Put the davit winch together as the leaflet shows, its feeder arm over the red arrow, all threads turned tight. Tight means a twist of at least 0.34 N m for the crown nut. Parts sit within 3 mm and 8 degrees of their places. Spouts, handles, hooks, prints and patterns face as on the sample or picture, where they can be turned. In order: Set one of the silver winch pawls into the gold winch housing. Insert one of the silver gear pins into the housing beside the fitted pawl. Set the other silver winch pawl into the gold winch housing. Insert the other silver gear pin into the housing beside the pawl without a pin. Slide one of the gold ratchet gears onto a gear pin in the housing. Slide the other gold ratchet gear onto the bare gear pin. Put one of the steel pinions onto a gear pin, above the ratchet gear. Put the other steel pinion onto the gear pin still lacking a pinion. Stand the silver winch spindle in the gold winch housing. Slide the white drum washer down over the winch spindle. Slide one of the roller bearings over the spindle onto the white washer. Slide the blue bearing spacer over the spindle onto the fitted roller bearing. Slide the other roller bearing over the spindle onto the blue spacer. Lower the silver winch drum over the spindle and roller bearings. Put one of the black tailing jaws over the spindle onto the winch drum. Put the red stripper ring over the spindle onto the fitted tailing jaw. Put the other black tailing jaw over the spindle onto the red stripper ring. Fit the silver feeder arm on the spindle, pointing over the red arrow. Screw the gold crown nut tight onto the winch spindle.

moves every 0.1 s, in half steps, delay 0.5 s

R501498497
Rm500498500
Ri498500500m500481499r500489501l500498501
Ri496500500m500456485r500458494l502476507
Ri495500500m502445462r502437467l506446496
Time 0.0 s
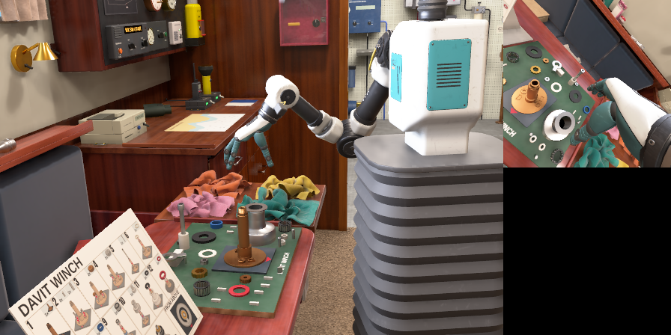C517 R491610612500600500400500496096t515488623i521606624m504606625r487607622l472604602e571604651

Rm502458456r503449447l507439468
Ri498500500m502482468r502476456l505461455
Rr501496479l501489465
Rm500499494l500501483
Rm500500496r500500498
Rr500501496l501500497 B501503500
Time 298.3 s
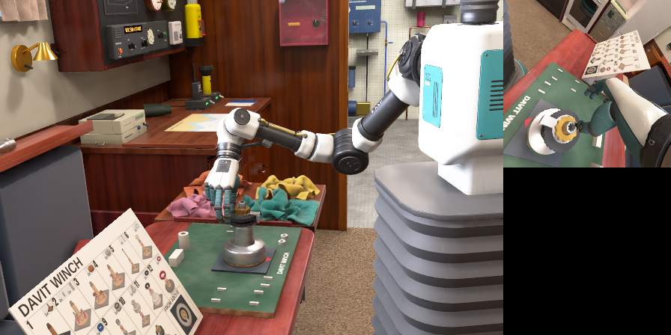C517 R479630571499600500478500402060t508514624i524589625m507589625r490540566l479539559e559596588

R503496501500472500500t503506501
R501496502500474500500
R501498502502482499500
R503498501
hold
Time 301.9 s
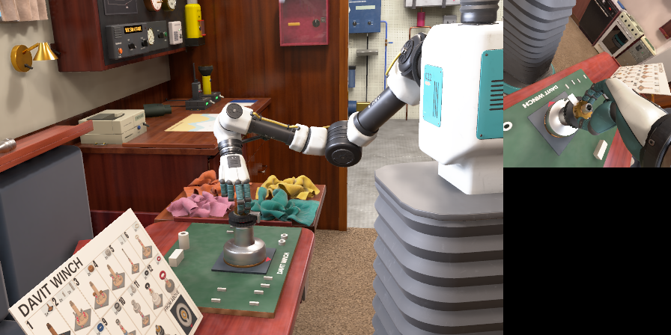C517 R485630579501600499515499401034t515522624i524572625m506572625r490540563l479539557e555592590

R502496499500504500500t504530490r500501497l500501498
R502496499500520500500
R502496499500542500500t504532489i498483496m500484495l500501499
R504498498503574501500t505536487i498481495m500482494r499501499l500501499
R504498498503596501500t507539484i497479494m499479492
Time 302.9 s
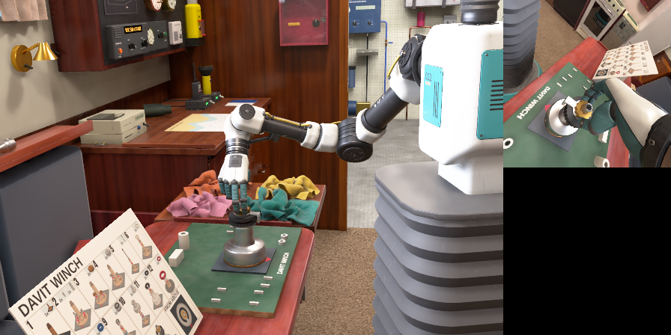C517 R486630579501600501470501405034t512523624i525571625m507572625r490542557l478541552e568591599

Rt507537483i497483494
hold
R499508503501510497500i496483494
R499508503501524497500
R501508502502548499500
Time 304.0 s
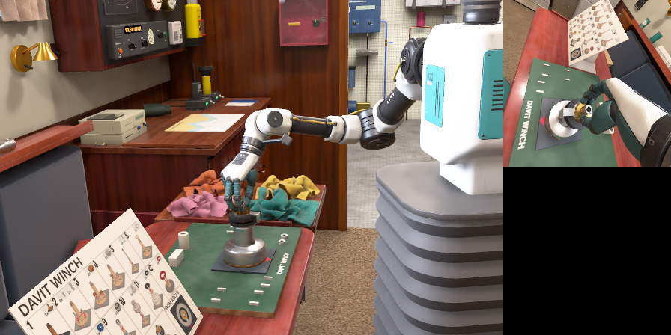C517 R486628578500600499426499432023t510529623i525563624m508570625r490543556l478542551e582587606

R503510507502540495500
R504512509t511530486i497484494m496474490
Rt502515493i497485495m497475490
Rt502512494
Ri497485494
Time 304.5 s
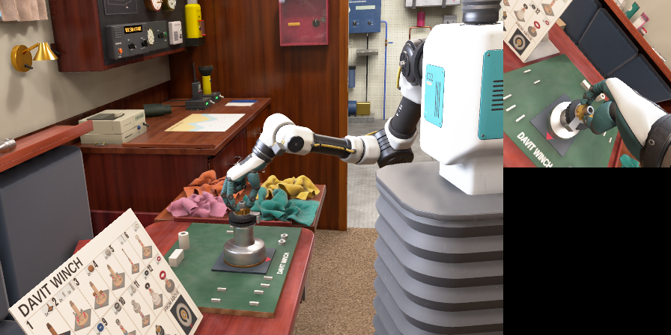C517 R486628577498600498400499505015t508536621i524561624m509571626r490543556l478542551e587604589

hold
hold
Rt500510494m495480491
Rt499503498i498490496m495483493r500501498l500501498
R516510508t498496501i499494498m496487495
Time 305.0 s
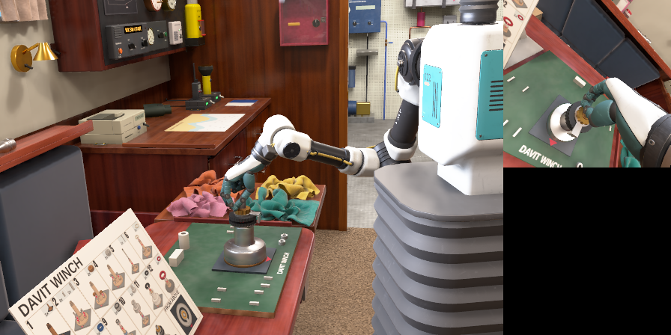C517 R484628577498600499401498512000t519554616i523559624m510565625r490543556l478542551e586606586

Rt498488504i499498500m498490497r500501498
Rt497481506i500503501m499494498r500501498l500501498
Rt497489504i499498499m499490496r500500501l500500501
Rt498503498i498490496m499483492r500499503l501499503
Rt498512492i497483493m498477489
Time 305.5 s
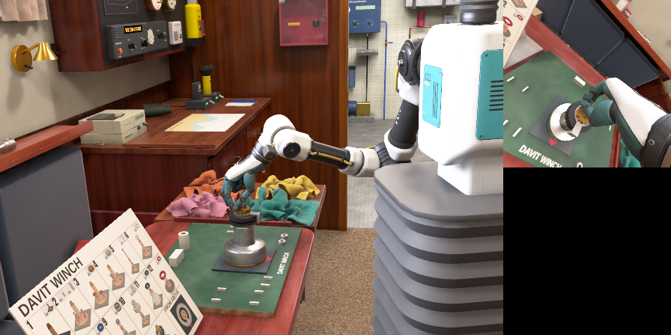C517 R484628577498600499401498512000t518554616i524559624m507566625r490543555l478542550e586606586

Rt498512493i498485494m498477489
Rt498510494i498487494m499478490r499501499l500500499
Rt498503499i499491497m500482493r499501498
Rt497495502i499495499m499486495r500501498l500501498
Rt496491503i499496499m498488495r500501498l500501498
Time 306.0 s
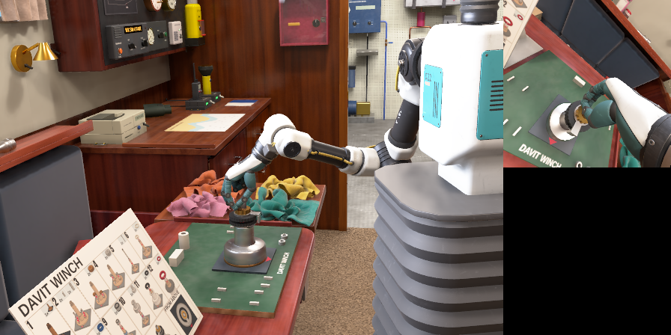C517 R485628577498600499401498512000t521553615i523559624m507567626r490543555l478542550e586606586

Rt498504496i498489495m498481491r500501500l501500500
Rt499510494i497486494m498478490r500500501l500499501
Rm498478489
Rt498505497i498490496m499480491r500500499l500501500
Rt498498501i500494498m500484494r500501498l500501499
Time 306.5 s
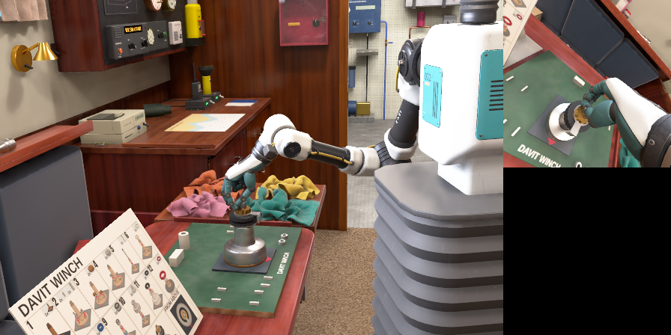C517 R485628578498600499401498512000t520553614i524559625m507566626r490544555l478543550e586606586

Rt497491504i500498500m501488496l500501498
Rt496484507i501502502m500493498r500501498l500501498
Rt496485506i500501501m500492497r499501499l501500500
Rt497499501i499492497m499484494r500499502l501499502
Rt499510494i497484493m499478490l501498503
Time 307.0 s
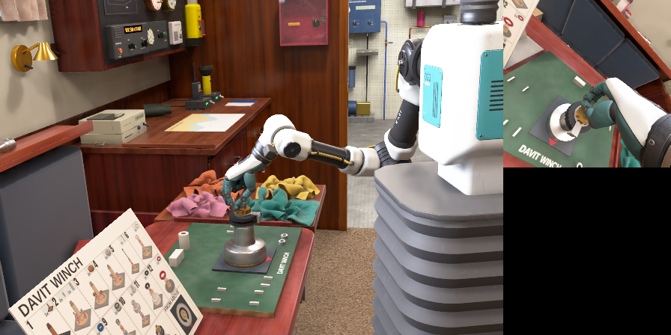C517 R485628577497600499401498512000t519553614i523558624m505566625r490544555l477543550e586606586

R515512505502502495500m499478489
Rt498507496i498488495m498479490r500501500l500500501
Rr499501498l500501499
Ri498488495
R515512505t498499500i499492497m499483493r500501498l500501498
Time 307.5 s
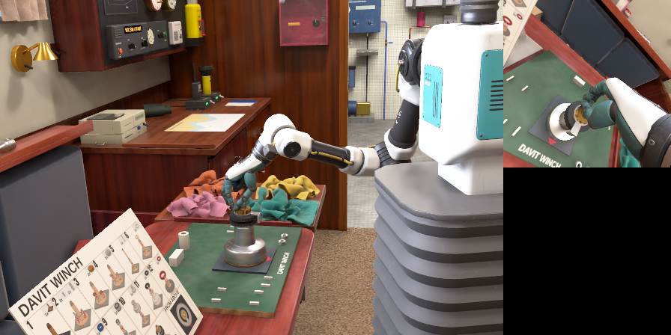C517 R485628578498600499401498513000t520553614i524559625m507566626r490543555l478543549e586606586

Rt497493504i499496499m500487495r500501498
Rt496486506i500501500m501492497r500501498l500501498
Rt496487506i499500500m500491497r500501499l500501500
Rt498500500i499492497m499484493r500500502l501499502
Rt499510495i498485494m498478490
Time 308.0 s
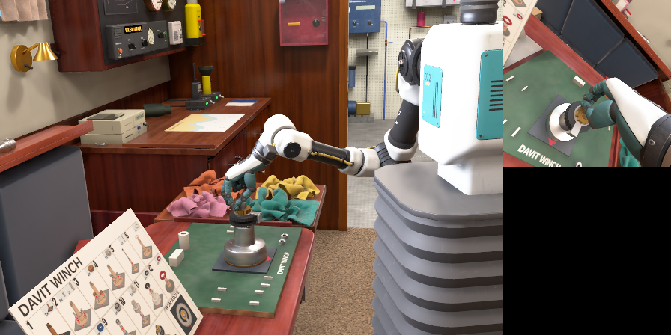C517 R485628577497600499401498512000t519554613i524558624m505566625r489544554l477543550e586606586

hold
hold
Rt499503498i497490496m500482492r500501498l500501499
Rt499495502i498495498m501486494l500501498
Rt500487506i499501500m501490496
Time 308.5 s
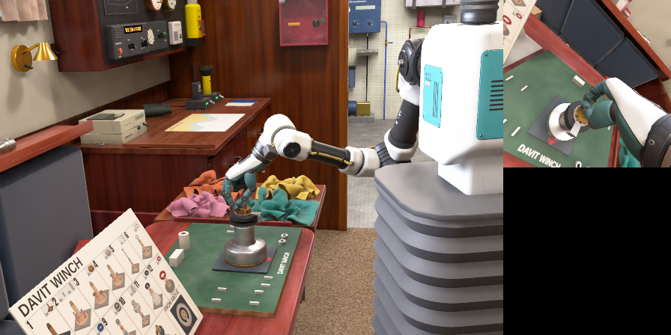C517 R485628578498600499401498513000t520553613i524559625m507566625r490544554l477543549e586606585

Rt499480509i500505502m500494498r499501498l500501498
Rt499491505i499497499m499488495r499500500l500499501
Rt501504498i497488495m499481491r500499502l501499503
Rt500509495i497485493m499478490
hold
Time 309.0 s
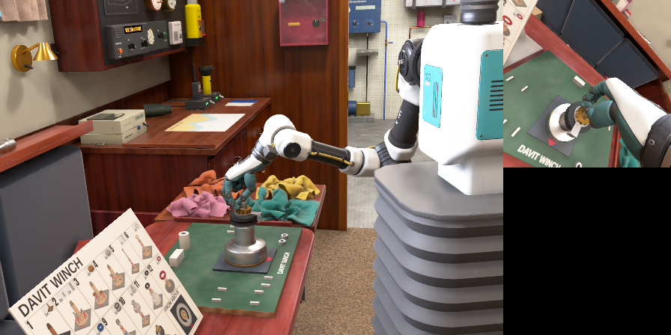C517 R485628578497600499401498512000t516556612i524557624m506565625r490544554l477543549e586606586

Rm498479490
Rt499502499i498489496m498483492r499501498l500500498
Rt498495503i499493498m498487495l500501498
Rt498488506i499497499m498491496
Rt497481508i500501500m498495498r500501498l500501498
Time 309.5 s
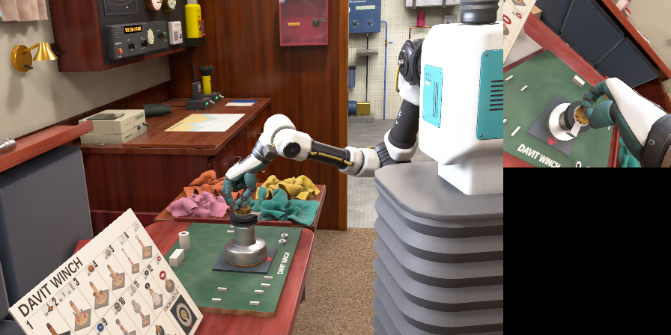C517 R485628578498600500401498513000t519555613i523559624m508565625r490543556l478542551e586606585

Rt498492504i499494498m499488495r500501500l500499501
Rt500506497i498486494m499480491r500500502l501499502
Rt500510495i498485494m499478490
hold
Rt499506497i497487495m498480491r500500499
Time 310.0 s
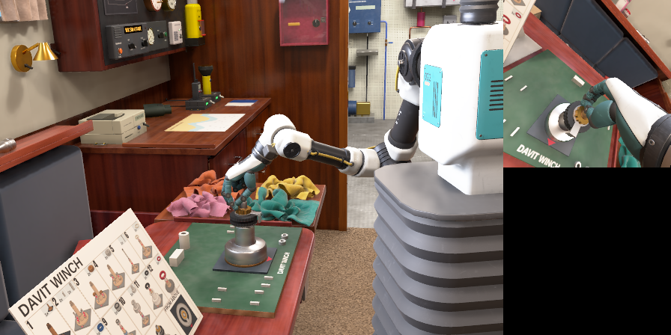C517 R485628578498600500401498513000t518554613i523560625m507565625r489544554l477543549e586606585

Rt498499501i497491497m497485494r500501498l500501498
Rt497492504i498495498m498489495
Rt497485507i500499500m498493498r500501498
Rt497486506i500498499m499492497
Rt499500500i498490496m499484493r500499501l501499502
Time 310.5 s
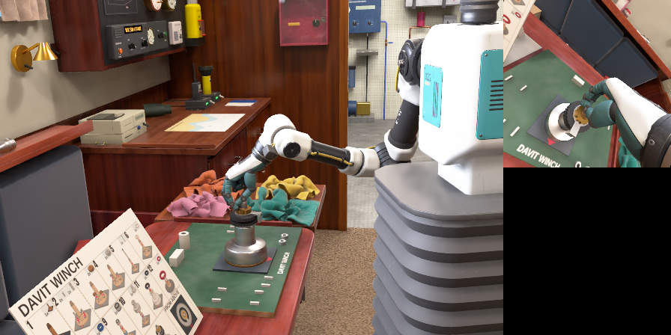C517 R485628578498600500401498513000t519555613i525559625m508564625r490544556l478542551e586606585

Rt500510494i497484493m499479490
hold
Rt499509495
Rt499505497i498487495m497481491r500501499l500500499
R514510498t498501500i498489496m497483493
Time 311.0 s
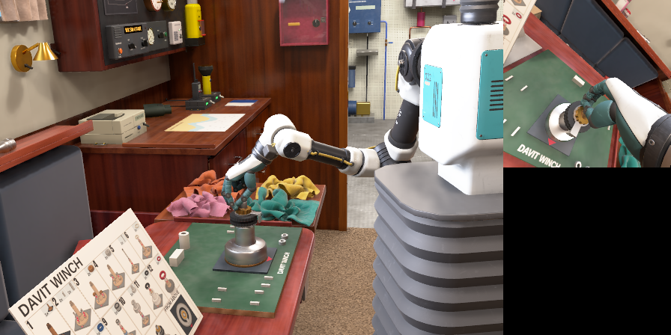C517 R485628578498600500401498513000t519554614i524560625m507565625r490544554l478543549e586606585

R512506497t497488505i499499499m497493496r500499502l500499501
R509502496t496466510i502517502m498510500r500496505l501498503
R507496495t495452510i502523502m499520500r500497510l501497507
R504490494t495450509i501526502m500523501
R498486494t496467502i499515500m499515501
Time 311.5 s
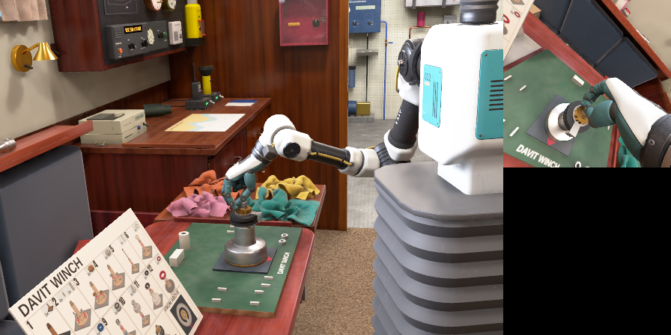C517 R485628578498600500401498513000t519555613i524559624m509564625r490544555l478542550e586606585

R495486493t499490500m499505500r500500502l500500502
Rt500501500i499501499l500500502
Rr500500501
Rt501503501i500499499l501500502
hold
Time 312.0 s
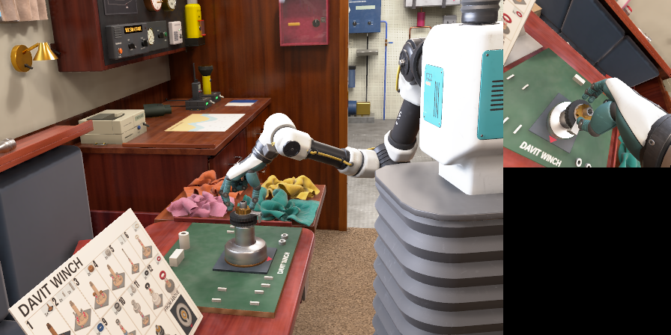C517 R486627577500600500401500514061t515509624i525584627m507585625r490540564l479539556e584607584

hold
hold
hold
hold
hold
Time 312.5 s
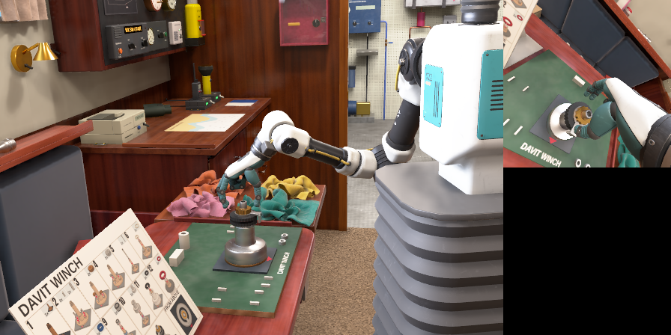C517 R485626577500600500401500513065t515506625i524587625m506587625r490540566l479539560e583607583

R498498496
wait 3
R504504505
R506510510
R508512514
R507510512500498500500
R505506507500486500500
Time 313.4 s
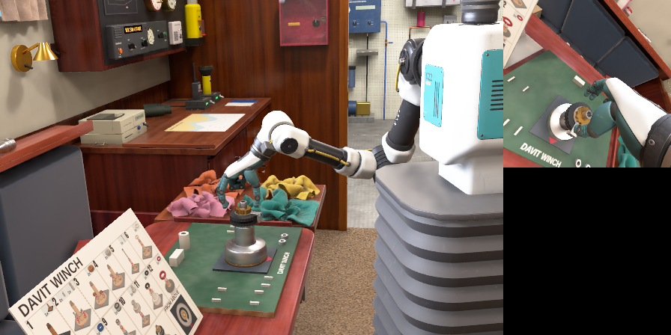C517 R485626577500600500401500513065t515506625i524587625m506587625r490540566l479539560e583607582

R503502501500470500500
R502498499500440500500
R501498497500412500500
R499496498500402500500
R499496498498404501500
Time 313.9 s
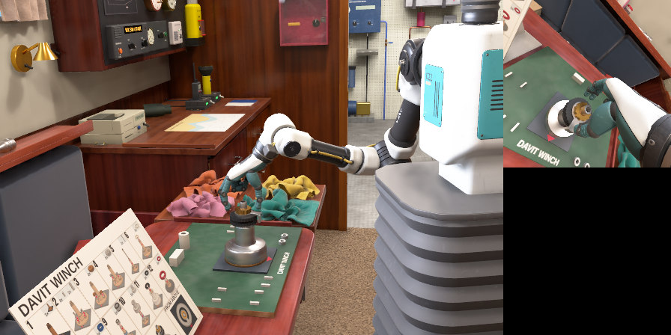C517 R486629580500600500400500510065t515506625i524587625m506587625r490540566l479539560e586604588

R499494498498406501500
R498496496498402501500
R498494496498398501500
R498496496498394501500
R498496496498392501500
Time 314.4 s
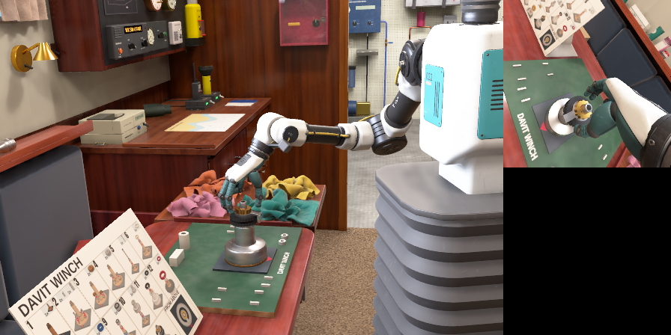C517 R487629580501600501416501445065t515506625i524587625m506587625r490540566l479539560e584588606

R500496496499414498500
R500496496501444497500
R503496497502474499500
hold
R504496500500498500500
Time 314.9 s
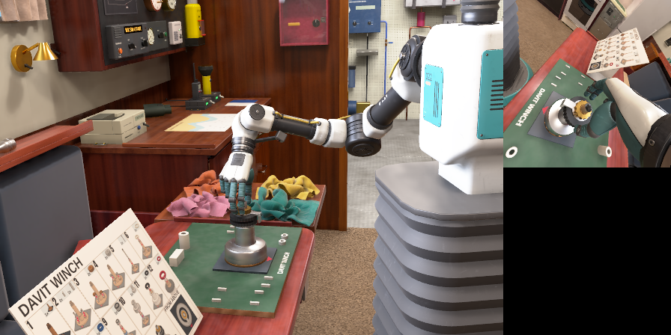C517 R486629580500600499497499400065t515506625i524587625m506587625r490540566l479539560e564591597

hold
hold
hold
hold
hold
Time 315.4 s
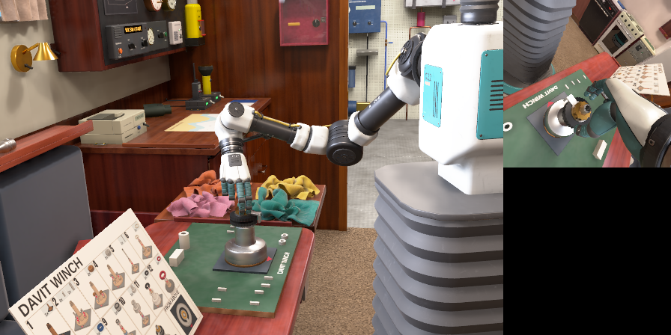C517 R486629580500600500515500401065t515506625i524587625m506587625r490540566l479539560e556592591

hold
hold
hold
R504496498
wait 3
R502500499t500504500i500495500m500495500
R501504497
R501506497i500495500m500495500
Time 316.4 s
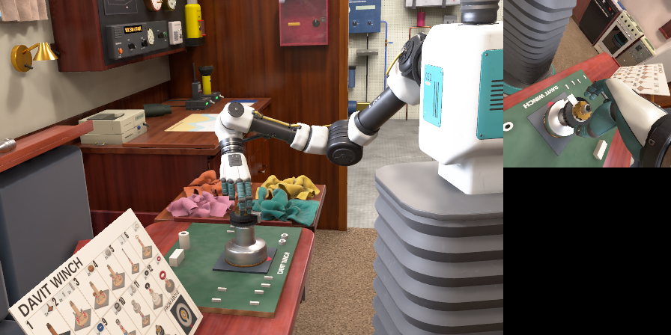C517 R486629580500600500515499401065t515506625i524587625m506587625r490540566l479539560e556592591

R501504497503500501500t500504500i500496500m500496500
R501502497
Rt500504500
Rt500506499i499496500m500496499r500500499l500500499
Rt500502500i499500500m501500500r499500500l499500500
Rm500501500r500500501l500500501
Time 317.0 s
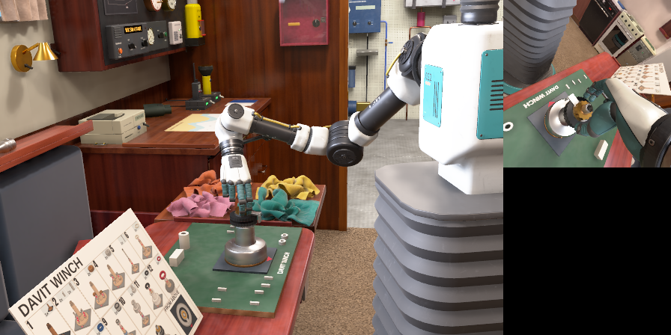C517 R486630580500600500515500401055t515511625i524581625m506581625r490540566l479539560e556592590

Rt500504500i500495500m500496500r500500501l500500501
Ri501495500m500495500
Rm500495500
Rt499504500i500495500m500495500
Ri500495500m500495500
Rt500499500i500495500m500499500
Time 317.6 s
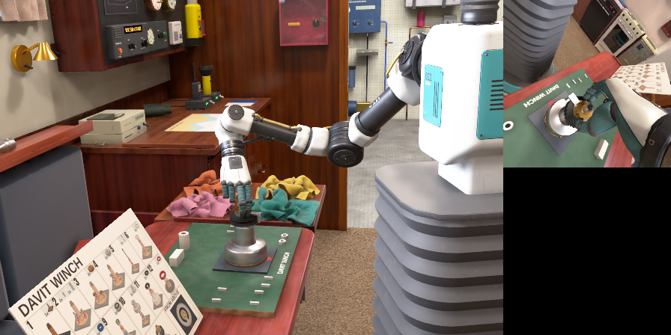C517 R486631580500600501515501401049t515515625i523579625m506579625r490540566l478539560e556593590

Rt500508499m500497499r500500499l500500499
Rt502525493i498489497m500489496r500500497l501500497
Rt504540485i497482494m499482493
Rt504542483i497479493m499480492r500500497l501501497
R501496497500500500500t504542483i498478493m499478491r500500497l501500497
Rr500500497
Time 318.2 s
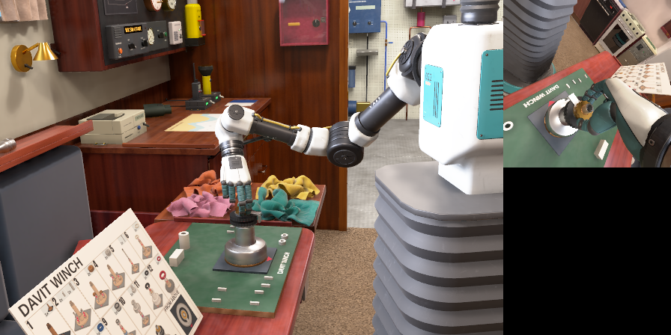C517 R486631580500600501515501401037t515520624i524571626m506572625r490540566l478539560e556593590

Rr500500497l500500498
Rr500500497l500500498
hold
R501496497500502500500r500501497l500501498
R501496497500510500500
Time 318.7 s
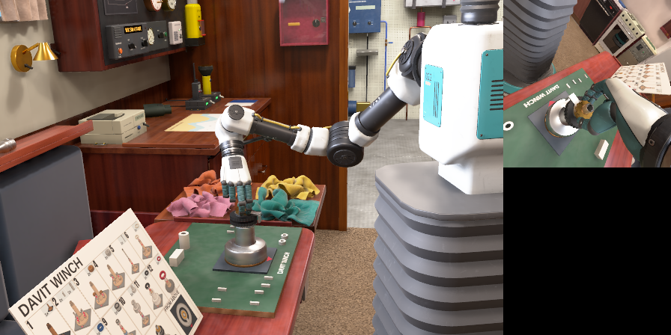C517 R486631580500600500515500401034t516522624i525570625m506572625r490540562l479539555e556593590

R501496497500526500500
R501496497500560500500
R501496497501588502500i496479493r500501499l500501499
R501496497501580502500
R497496497501554502500t516541483m499477491
Rt520541483m499476490r499501499
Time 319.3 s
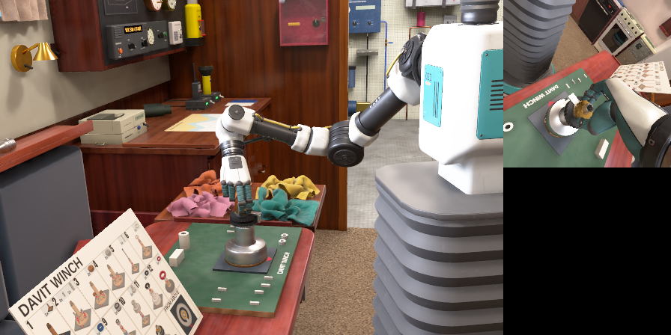C517 R486631580501600500507500400033t514522624i525570625m506572625r490541557l479540552e558593592

R493496499501512502500t523541483
hold
Rt525542482i493482493r500501500
R494496500503506501500
Rt525543481i493481493
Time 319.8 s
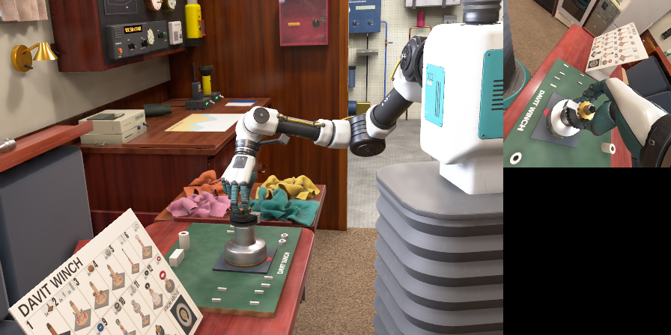C517 R488631579501600500459500409031t502524623i527566625m506573625r490542556l478541551e573589602

R491496499
hold
Rt524543480i493480492m499475490
R493496499501500502500t514523494i496489497m500487496
R497496499501486502500t499500500i501500500m500499500
